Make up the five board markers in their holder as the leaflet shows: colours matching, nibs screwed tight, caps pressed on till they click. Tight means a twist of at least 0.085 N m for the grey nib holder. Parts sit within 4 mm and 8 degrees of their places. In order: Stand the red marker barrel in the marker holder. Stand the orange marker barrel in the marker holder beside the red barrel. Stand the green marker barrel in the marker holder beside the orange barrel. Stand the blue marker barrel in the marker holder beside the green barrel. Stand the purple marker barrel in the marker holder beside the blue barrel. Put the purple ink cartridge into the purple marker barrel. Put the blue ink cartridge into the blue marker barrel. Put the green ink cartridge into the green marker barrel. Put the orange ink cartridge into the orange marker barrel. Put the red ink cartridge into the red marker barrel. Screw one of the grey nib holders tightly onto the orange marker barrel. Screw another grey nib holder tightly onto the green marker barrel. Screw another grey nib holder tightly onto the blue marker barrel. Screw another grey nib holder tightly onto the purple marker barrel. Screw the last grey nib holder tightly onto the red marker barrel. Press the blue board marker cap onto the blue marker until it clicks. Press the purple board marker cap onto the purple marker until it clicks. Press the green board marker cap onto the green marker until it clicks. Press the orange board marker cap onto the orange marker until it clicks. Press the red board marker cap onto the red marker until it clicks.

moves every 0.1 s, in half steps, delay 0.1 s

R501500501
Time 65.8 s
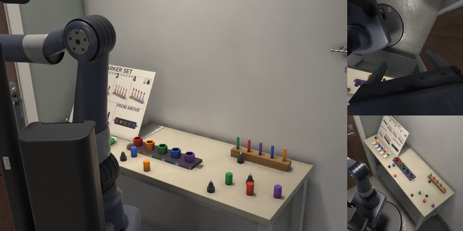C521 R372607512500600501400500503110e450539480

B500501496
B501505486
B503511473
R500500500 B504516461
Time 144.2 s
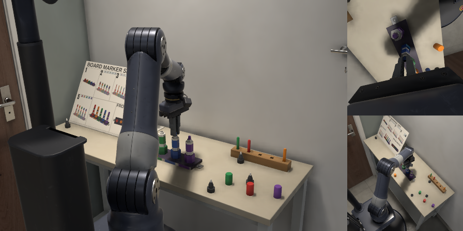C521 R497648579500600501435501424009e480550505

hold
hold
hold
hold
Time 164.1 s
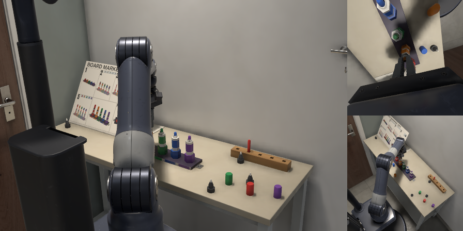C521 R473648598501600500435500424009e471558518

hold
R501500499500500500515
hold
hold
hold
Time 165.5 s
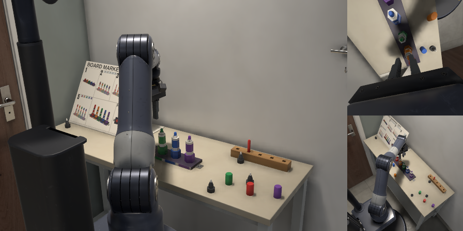C521 R478639596501600500435501424024e474556514

R596502474
R603502472
R605502471
R603502472500500500500
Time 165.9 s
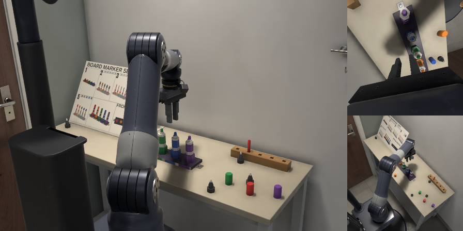C521 R498639591500600500435500424024e481555512

R603502472
R602504474
R602502474
R601502472
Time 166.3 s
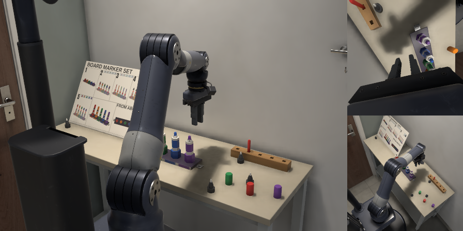C521 R521640586500600500435500424024e491556510

R602502471500500500500
R603502472
R602504474
R596502474
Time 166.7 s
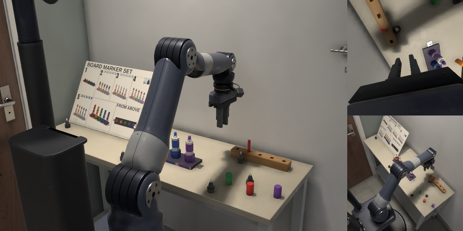C521 R544641580500600500435500424024e501559510

R589502476
R566508481
R538514488
R518520495
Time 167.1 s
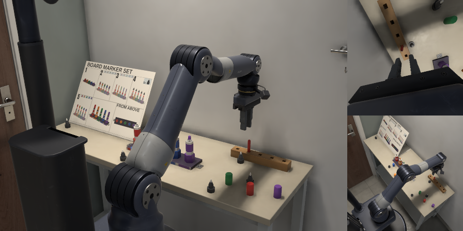C521 R563643575500600500435500424024e511564511

R506524497
R500516497
hold
hold
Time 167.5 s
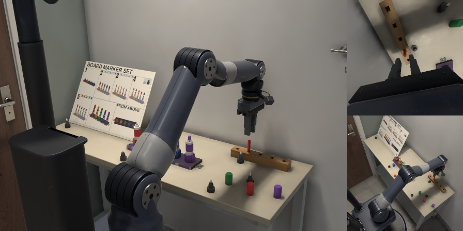C521 R565647575500600500435500424024e512566511

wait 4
R497498497
hold
R499498499
hold
hold
R499506499
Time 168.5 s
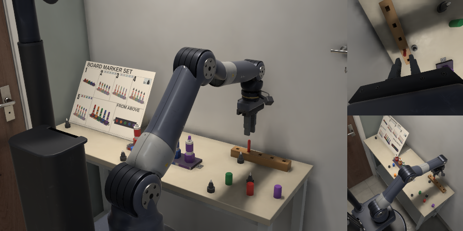C521 R565647575500600500435500424024e512566511

R500518500
R500528500
R501534501
R500530500
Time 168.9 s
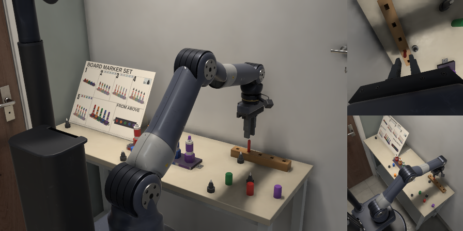C521 R565651575500600500435500424024e513567512

R499522499
R500510497
hold
hold
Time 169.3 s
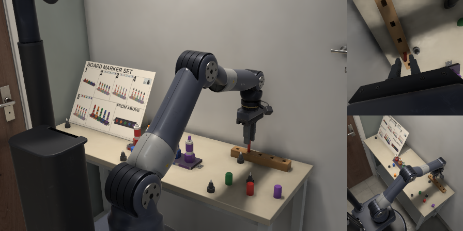C521 R565656575500600500435500424024e514569513

R499498499501500501476
hold
hold
hold
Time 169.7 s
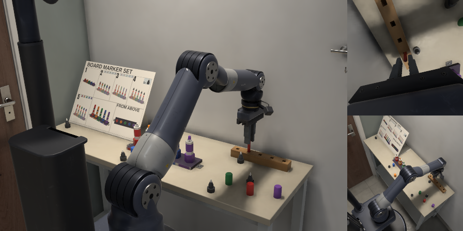C521 R565656576499600500435500424015e514569513

hold
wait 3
R500484497
R499464499
R496446499
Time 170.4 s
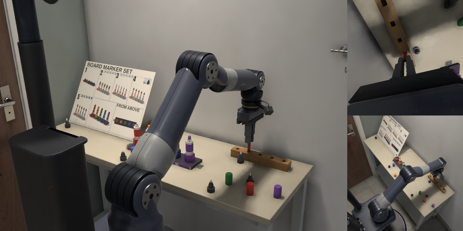C521 R565655576500600500435500424009e514568513

R489438501
R471446506
R451460512
R427472521
